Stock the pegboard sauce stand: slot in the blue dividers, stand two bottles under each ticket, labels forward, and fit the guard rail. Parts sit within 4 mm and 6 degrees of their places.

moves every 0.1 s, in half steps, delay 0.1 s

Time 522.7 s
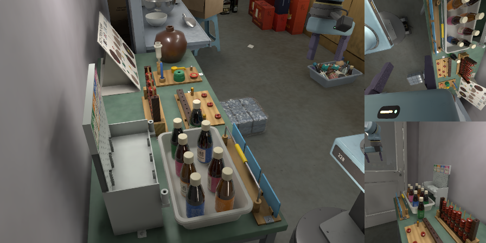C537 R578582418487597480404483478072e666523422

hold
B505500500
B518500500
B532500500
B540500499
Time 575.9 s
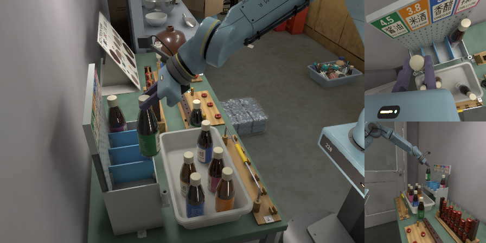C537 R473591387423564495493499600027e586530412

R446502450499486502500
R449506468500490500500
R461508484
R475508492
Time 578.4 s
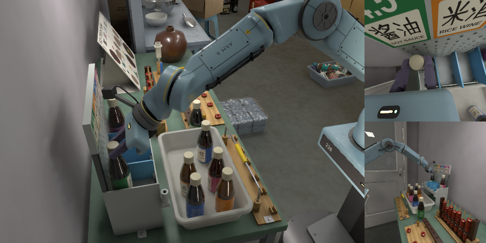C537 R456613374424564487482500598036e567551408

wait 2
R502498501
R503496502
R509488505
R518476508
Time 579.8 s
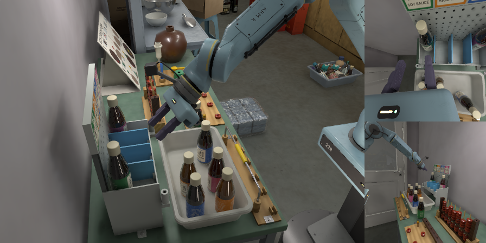C537 R481604381429564470461500592042e584532426

R572560512498462499500
R562574509498462499500
R554584506498464499500
R541582506500470500500
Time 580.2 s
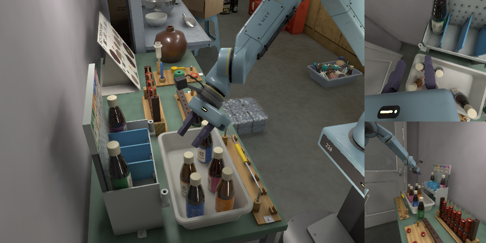C537 R496613383439564454440500580042e584537446

R532574498500478500500
R519562495498484499500
R508546495
R499530497500498500500
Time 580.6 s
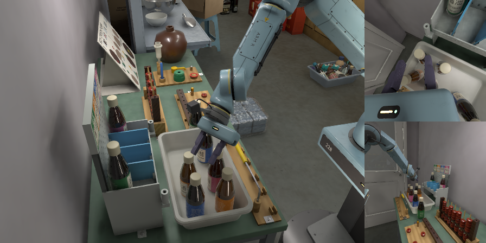C537 R504631383450564442424500565042e578547456

R500514493
R500506500
hold
R500500500
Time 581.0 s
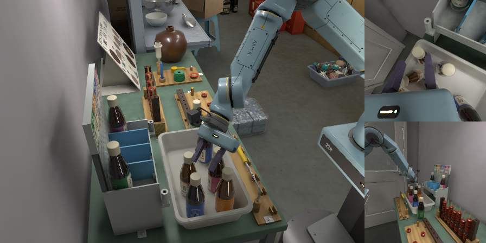C537 R504636383451564441423500564042e576548453

hold
R498502499
R497508494
R494518487501500498500
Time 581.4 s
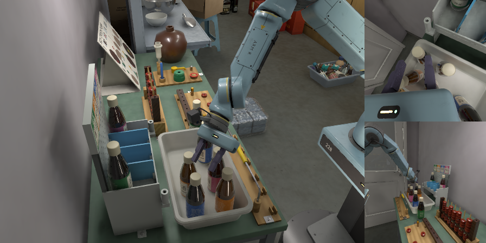C537 R504636383451564441423500564042e576548452

R489528479
R486532480501500498500e476516470
R485528477e478516471
R488522481e482512475
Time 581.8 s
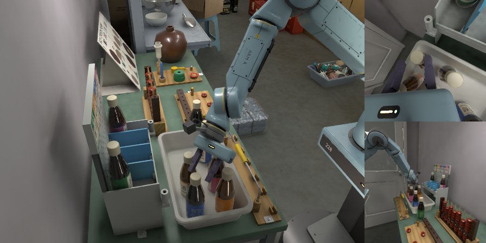C537 R502641379452565441423501564042e571550447

R492512486e489508484
R497506494e496504491
Re499500497
R500500500
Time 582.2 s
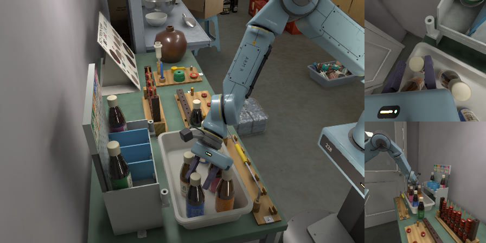C537 R500645376452565441423501564042e569552443

hold
hold
R500500500501500498477
hold
hold
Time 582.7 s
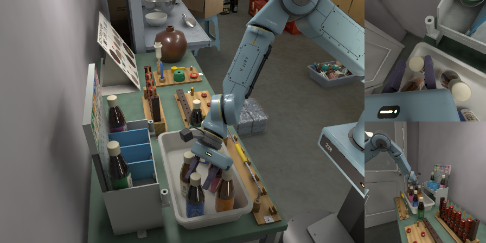C537 R500645376452566442423501564040e569552443

hold
hold
hold
R500496500
R500486500499502502490
